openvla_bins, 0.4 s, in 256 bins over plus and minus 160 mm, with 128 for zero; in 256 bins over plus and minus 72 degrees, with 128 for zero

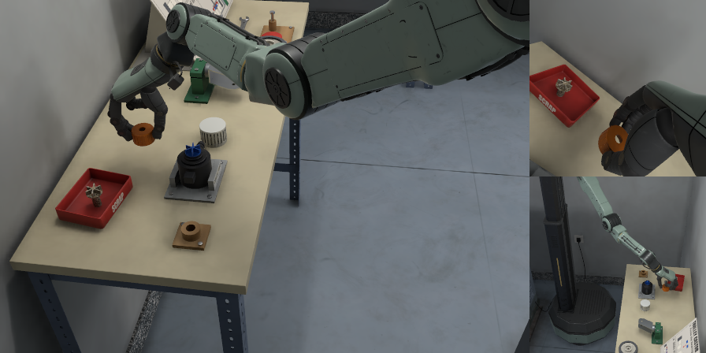R -251 -94 1218, 3 75 66, -99 -6 11, 37, tips 20 27 148, 31 83 150, 8 84 150, -13 48 75. Camera 1657, -3 -75 -66

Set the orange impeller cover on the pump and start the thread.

159 109 90 127 108 111 52 127 113 134 129 136 130 129 136 130 128 129 125
